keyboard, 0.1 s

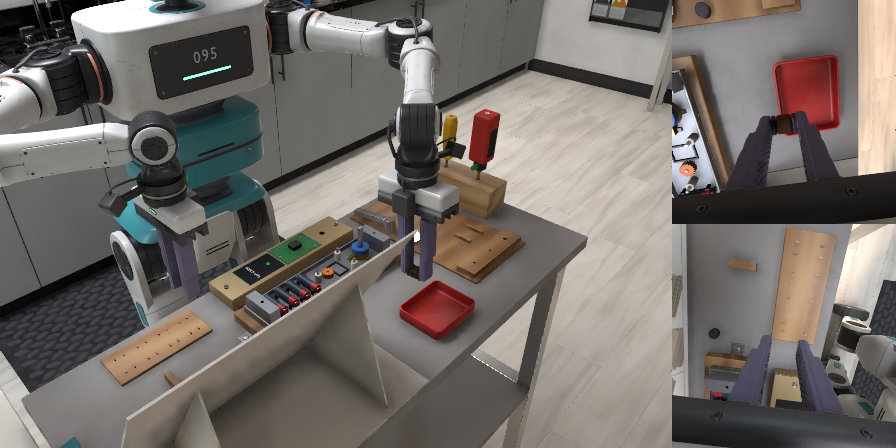R -256 588 713, 0 100 0, -71 0 71, 30. L 125 610 774, 4 100 -8, 71 -8 -70, 29. Base. Camera 696, -1 55 83, 100 2 0

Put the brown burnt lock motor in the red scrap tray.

L> d13 f5 s8 k1 x29
